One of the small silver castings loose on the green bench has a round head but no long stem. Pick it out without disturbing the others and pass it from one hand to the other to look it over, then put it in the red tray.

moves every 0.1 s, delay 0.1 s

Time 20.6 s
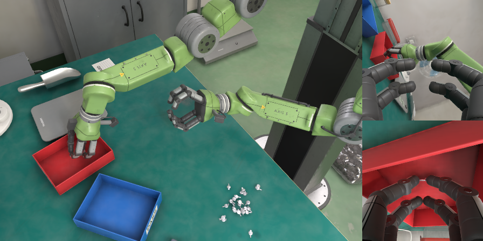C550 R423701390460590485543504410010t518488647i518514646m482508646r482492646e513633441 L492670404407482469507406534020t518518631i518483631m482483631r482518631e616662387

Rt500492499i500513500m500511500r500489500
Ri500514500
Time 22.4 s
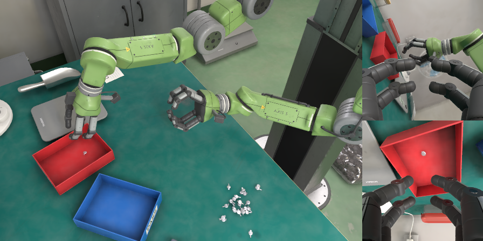C550 R428677392460590485543504410025t518480646i518520647m482520646r482480646e517633444 L492670404407482469507406534020t518518631i518483631m482483631r482518631e616662387

hold
hold
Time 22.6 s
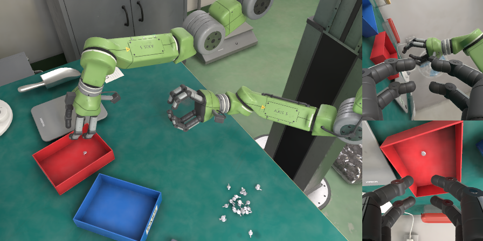C550 R428677392460590485543504410025t518480646i518520647m482520646r482480646e517633444 L492670404407482469507406534020t518518631i518483631m482483631r482518631e616662387

hold
hold
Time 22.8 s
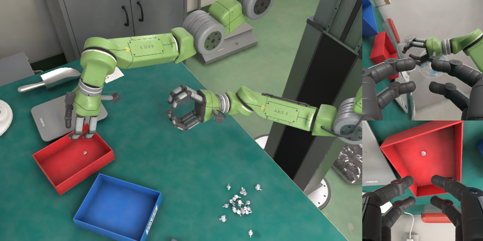C550 R428677392460590485543504410025t518480646i518520647m482520646r482480646e517633444 L492670404407482469507406534020t518518631i518483631m482483631r482518631e616662387

hold
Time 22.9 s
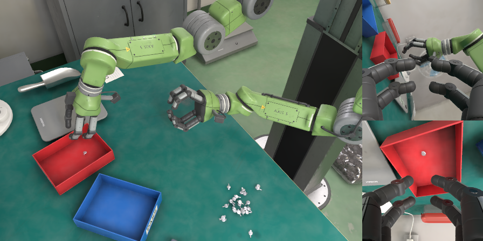C550 R428677392460590485543504410025t518480646i518520647m482520646r482480646e517633444 L492670404407482469507406534020t518518631i518483631m482483631r482518631e616662387

hold
R501499500
done
